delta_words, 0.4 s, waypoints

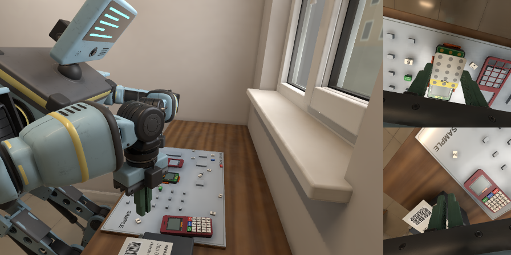R -94 345 405, 0 100 0, 60 0 80, 6. L -123 399 690, 0 100 0, 12 0 99, 50. Base. Camera 460, 2 34 94, 100 -4 0

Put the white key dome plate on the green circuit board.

R down 1 open 2 L left 1 down 5 near 1 tipaway 0 close 6 B500500500
